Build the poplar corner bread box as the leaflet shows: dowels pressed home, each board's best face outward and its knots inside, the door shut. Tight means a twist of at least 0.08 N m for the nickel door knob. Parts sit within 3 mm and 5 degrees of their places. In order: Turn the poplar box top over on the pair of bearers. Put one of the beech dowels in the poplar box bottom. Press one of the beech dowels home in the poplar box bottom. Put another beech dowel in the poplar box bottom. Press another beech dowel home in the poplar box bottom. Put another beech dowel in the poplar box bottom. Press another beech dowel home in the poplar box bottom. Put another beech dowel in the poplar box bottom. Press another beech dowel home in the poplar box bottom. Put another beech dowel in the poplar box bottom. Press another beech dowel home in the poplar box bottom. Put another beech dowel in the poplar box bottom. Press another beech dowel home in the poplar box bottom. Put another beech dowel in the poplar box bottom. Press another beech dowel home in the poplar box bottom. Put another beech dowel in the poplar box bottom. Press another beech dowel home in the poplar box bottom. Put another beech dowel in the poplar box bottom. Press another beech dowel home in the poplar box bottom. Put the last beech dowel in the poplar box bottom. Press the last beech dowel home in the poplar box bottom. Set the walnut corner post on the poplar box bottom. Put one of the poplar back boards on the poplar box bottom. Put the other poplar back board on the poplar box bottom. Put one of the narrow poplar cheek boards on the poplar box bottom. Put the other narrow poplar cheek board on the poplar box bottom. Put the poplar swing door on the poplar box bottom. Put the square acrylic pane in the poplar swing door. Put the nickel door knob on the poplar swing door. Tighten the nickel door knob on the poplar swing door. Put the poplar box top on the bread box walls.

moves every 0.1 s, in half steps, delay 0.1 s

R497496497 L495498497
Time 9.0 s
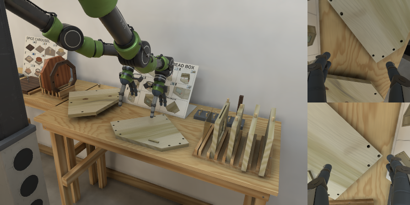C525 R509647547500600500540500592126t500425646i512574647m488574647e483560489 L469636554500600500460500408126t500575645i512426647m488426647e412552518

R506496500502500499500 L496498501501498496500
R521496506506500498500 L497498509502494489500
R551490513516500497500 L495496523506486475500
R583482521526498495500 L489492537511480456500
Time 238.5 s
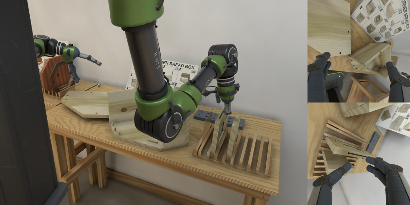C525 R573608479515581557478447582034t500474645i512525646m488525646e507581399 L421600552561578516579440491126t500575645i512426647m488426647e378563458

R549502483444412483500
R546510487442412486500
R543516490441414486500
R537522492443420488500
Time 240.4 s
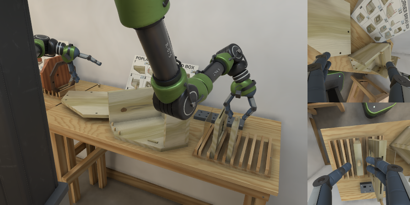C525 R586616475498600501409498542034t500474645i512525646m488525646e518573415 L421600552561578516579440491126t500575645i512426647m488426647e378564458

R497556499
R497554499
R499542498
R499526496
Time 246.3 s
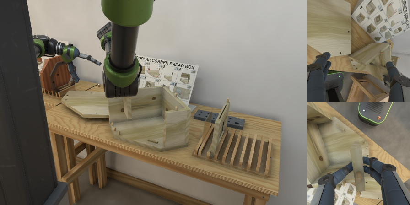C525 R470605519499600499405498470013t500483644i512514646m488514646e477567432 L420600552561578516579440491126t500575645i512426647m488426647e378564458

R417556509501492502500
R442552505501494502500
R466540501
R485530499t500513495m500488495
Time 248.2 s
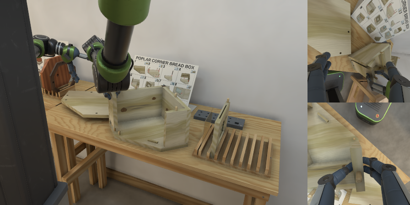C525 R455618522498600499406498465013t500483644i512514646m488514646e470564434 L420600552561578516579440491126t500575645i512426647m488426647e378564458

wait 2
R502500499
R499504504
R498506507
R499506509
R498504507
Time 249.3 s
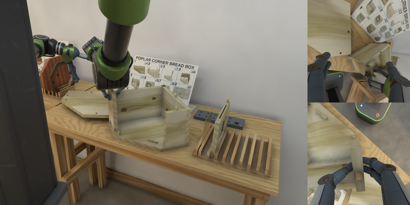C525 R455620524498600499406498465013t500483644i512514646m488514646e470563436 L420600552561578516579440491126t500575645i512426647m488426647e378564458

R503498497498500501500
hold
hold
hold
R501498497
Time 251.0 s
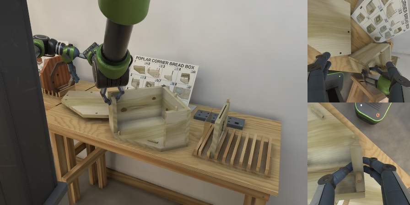C525 R454626524498600498406497465013t500483644i512514646m488514646e469562437 L420600552561578516579440491126t500575645i512426647m488426647e378564458

hold
R503500497
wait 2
Rt500510497i500490497m500491497
Rt500503499i500497499m500497499
Rt500499500i500501500m500501500
Rt500498500i500502500m500502500
Rt500497500i500503500m500503500
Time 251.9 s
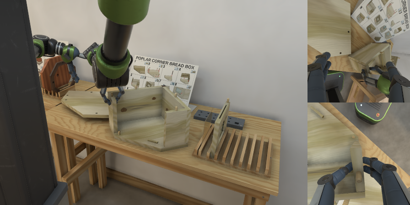C525 R454626524498600498406497465017t500481645i512516647m488516646e469562437 L420600552561578516579440491126t500575645i512426647m488426647e378564458

R501500497t500496500i500504500m500504500
Rt500492500i500509500m500508500
Rt500494500
Rm500506500
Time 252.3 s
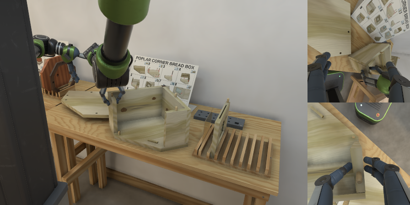C525 R454626524498600498406497465028t500476645i512521647m488521646e469562437 L420600552561578516579440491126t500575645i512426647m488426647e378564458

Rt500499501
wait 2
R501494497
R501476497
R503452497 L504498494
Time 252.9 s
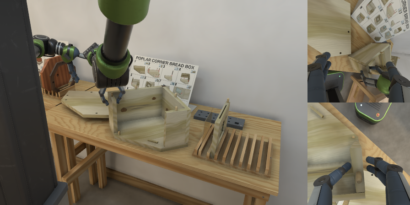C525 R454626524498600498406497465034t500474646i512525647m488526646e469562437 L420600552561578516579440491126t500575645i512426647m488426647e378564458

R511430494500502500500 L511500482507500502500
R523416492500504500500 L521504463517502501500
R548418486499510503500 L542512431532504502500
R578426480497516503500 L562518401547508503500
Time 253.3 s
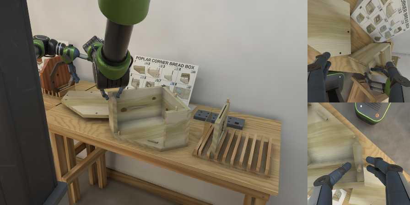C525 R455617524498600498406497466034t500474646i512525647m488526646e470562437 L421600550560578518580440490126t500575645i512426647m488426647e379566455

R612446475497522503500 L576524375558508504500
R636462471495526504500 L584524360565508504500
R652482468494530502500 L586524355567508505500
R659492470496530499500 L586524353567508505500
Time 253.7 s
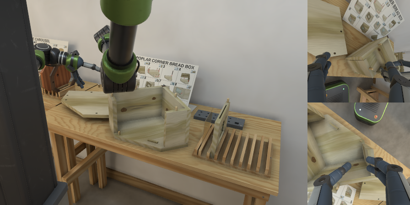C525 R470608521496600497403495476034t500474646i512525647m488526646e477565435 L431604534560571537580447471126t500575645i512426647m488426647e383578432

R661504469496530499500 L584526354567508505500
R662508469496530499500 L583526352567510505500
R662510469496530499500 L581524352568510507500
R662512469497530497500 L579524351566508507500
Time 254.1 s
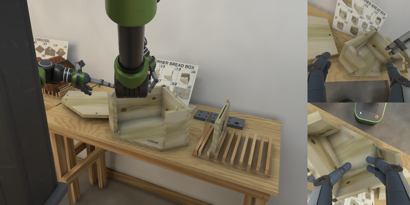C525 R495607516494600496400494492034t500474646i512525647m488526646e487568432 L445608512560555557580464451126t500575645i512426647m488426647e383584403

R661512469499530496500 L576522350566508509500
R662512467499530496500 L572522349565506510500
R661512465499530496500 L562518359560506509500
R661510463499528496500 L550516373551506508500
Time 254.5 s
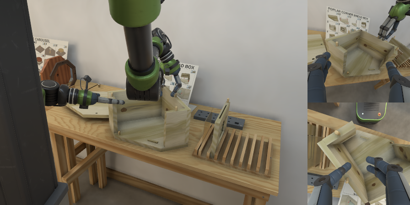C525 R520609511494600495401495509034t500474646i512525647m488526646e496569431 L457611489561535571579488439126t500575645i512426647m488426647e374582382

R658510462501528496500 L536512401540504507500
R658508462503528497500 L523508429527502506500
R657510460505528496500 L513504458516502503500
R657510458507526496500
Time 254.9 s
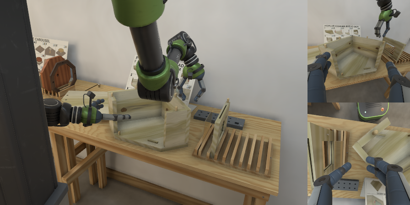C525 R545611505495600496403496524034t500474646i512525647m488526646e506568430 L464613472561519577577507437126t500575645i512426647m488426647e363579376

R646510457506524494500
R630510460506522494500
R600508471505518496500
R569506479503512497500
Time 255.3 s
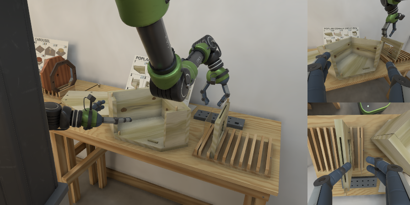C525 R569613499497600500407497537034t500474646i512525647m488526646e516567429 L465613470561517577577509437126t500575645i512426647m488426647e361579376

R538502487
hold
hold
hold
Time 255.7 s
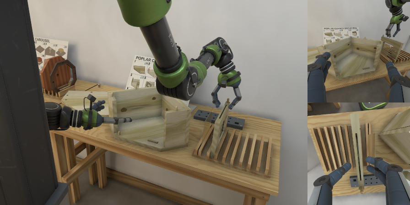C525 R578614497498600501409497542034t500474646i512525647m488526646e520565429 L465613469561517577577509437126t500575645i512426647m488426647e361579376

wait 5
R496498499
R493498498
hold
hold
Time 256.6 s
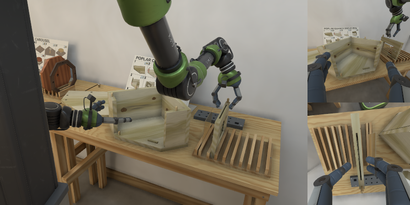C525 R578614497498600501409498542034t500474646i512525647m488526646e520565429 L465613470561517577577509437126t500575645i512426647m488426647e361579376

R497498499
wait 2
R497502499
R497508499
R497522499
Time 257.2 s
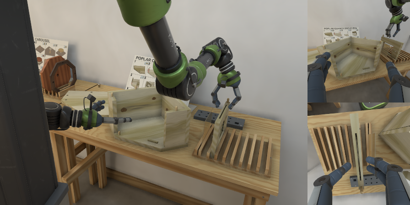C525 R578614497498600501409498542034t500474646i512525647m488526646e519565429 L465613470561517577577509437126t500575645i512426647m488426647e361579376

R497536499
R497548499
R499554498
R499550498
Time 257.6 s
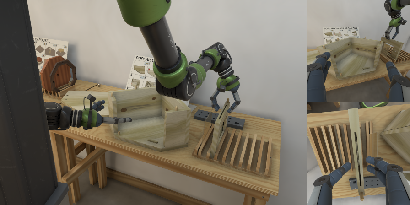C525 R577620497498600501409498542034t500474646i512525647m488526646e519565429 L465613470561517577577509437126t500575645i512426647m488426647e361579376

R499540496
R497524497
hold
hold
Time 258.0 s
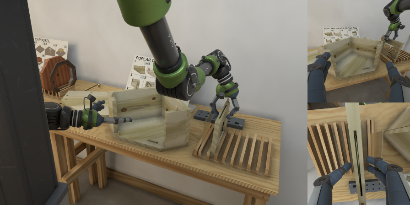C525 R577627497498600501409498542034t500474646i512525647m488526646e519565429 L465613470561517577577509437126t500575645i512426647m488426647e361579376

Rt500505500i500495500m500496500
Rt500506500m500495500
Rt500506500i500495500
R499498498t500506500i500495500m500495500
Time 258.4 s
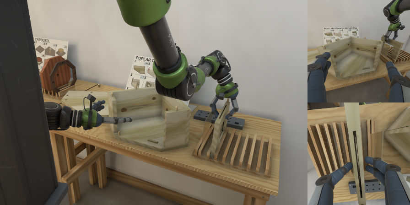C525 R577627497498600501409498542026t500478646i512522647m488522646e519566429 L465613470561517577577509437126t500575645i512426647m488426647e361579376

Rt500506500i500495500m500495500
Rt500506500i500495500
Rt500506500i500495500m500495500
Rt500501499i500499499m500495500
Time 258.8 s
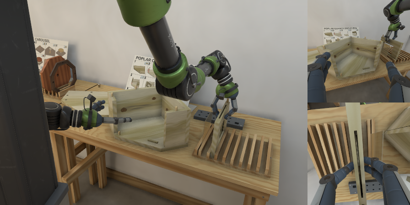C525 R577627497498600501409498542016t500484646i512517647m488518647e519565429 L465613470561517577577509437126t500575645i512426647m488426647e361579376

Rt500505498i500496498m500497499
Rt500511495i500491497m500494497
Rt500517492i500488495m500490495
Rt500517492i500487495m500489495
Rt500516493
Rm500488496
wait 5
R499494498
hold
hold
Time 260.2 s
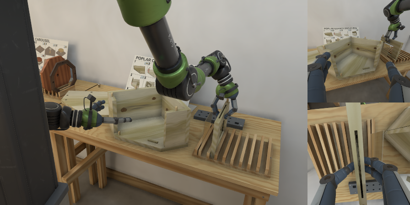C525 R578627497498600501409498542013t500486645i512516646m488516646e519565429 L465613470561517577577509437126t500575645i512426647m488426647e361579376

R497488499
R497476499
R497454499
R496434499501498497500
